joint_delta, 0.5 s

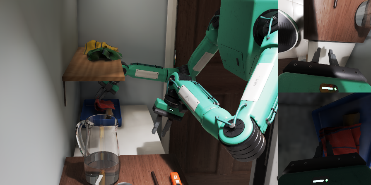R joints 18 32 -10 87 29 -61 -82, 692 -428 90, 62 0 -78, -78 0 -62, 12. L joints 39 36 -71 126 28 -96 -14, 444 114 128, 35 0 -94, 94 0 35, 28. Torso joints 727. Base. Camera 639 1175 618, -10 -95 -30, -99 10 2

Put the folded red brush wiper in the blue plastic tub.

R600472452357515454464497 L500500500501500500500500 B500500500
